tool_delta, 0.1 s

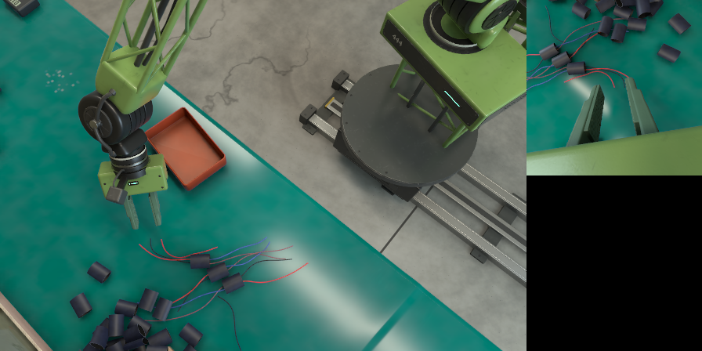R -230 816 219, 6 82 -58, -98 -6 -18, 32. Base. Camera 1657, -1 93 37, 100 1 0

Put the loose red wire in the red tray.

R492501519512498490500 B500500500
